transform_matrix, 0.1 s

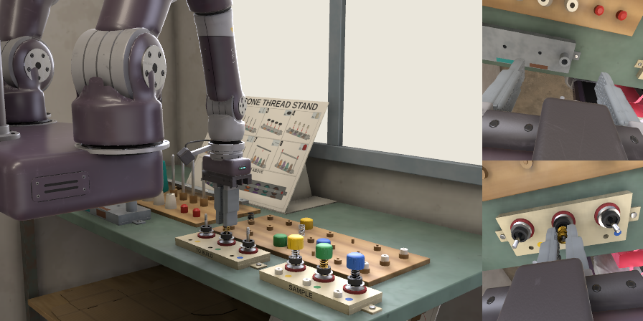R 375 -26 67, -1 0 -100, 0 -100 0, 13. L 396 311 190, 0 0 -100, 0 -100 0, 94. Base. Camera -360 -944 385, 63 75 -17, 76 -64 -1
right matrix: 1.000 0.001 -0.009 0.375 0.001 -1.000 0.001 -0.026 -0.009 -0.001 -1.000 0.067; gripper: 0.013
left matrix: 1.000 0.000 -0.002 0.396 0.000 -1.000 -0.001 0.311 -0.002 0.001 -1.000 0.190; gripper: 0.094
base: 0.000 0.000 0.000

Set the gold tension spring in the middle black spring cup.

right matrix: 1.000 0.001 -0.006 0.375 0.001 -1.000 0.003 -0.027 -0.006 -0.003 -1.000 0.060; gripper: 0.009
left matrix: 1.000 0.000 -0.003 0.396 0.000 -1.000 -0.001 0.311 -0.003 0.001 -1.000 0.190
